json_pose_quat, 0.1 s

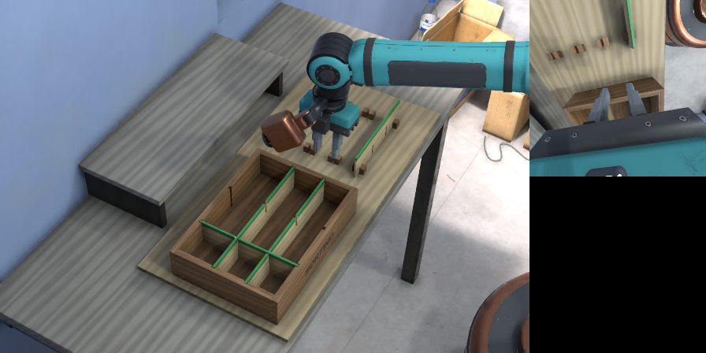R 673 -63 125, 0 1 -100, -93 37 0, 30. Camera 590 1239 1374, 11 -69 -72, -99 -16 0
{"arm": {"position": [0.673, -0.063, 0.125], "rotation": [0.001, -0.562, 0.827, 0.002], "gripper": 0.030}}

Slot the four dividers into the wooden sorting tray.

{"arm": {"position": [0.619, -0.132, 0.123], "rotation": [-0.002, -0.562, 0.827, 0.000]}}
